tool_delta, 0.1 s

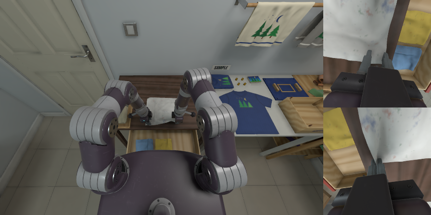R 112 828 409, 0 100 -1, 1 1 100, 5. L -90 831 413, 20 98 1, 0 1 -100, 31. Base. Head 0 57. Camera 1633, 0 84 54, 100 0 0

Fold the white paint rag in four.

R500500500500500500495 L499501505500500500500 B500500500
